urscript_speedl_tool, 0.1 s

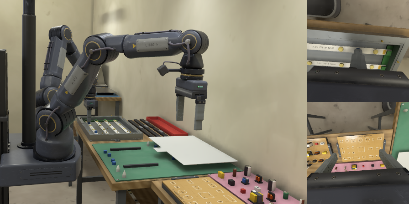R 112 207 1006, 0 100 0, -35 0 94, 110. L -340 432 1980, 0 100 1, -34 -1 94, 0. Base. Camera 465, 1 15 99, 100 -6 0

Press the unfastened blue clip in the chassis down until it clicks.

speedl(in_tool([0.004, -0.001, -0.001, 0.00, 0.00, 0.00]), a=5) # right
rq_move(0) # right
speedl(in_tool([0.002, 0.002, 0.012, 0.00, 0.00, 0.00]), a=5) # left
rq_move(255) # left
set_base([0.000, 0.000, 0.00])
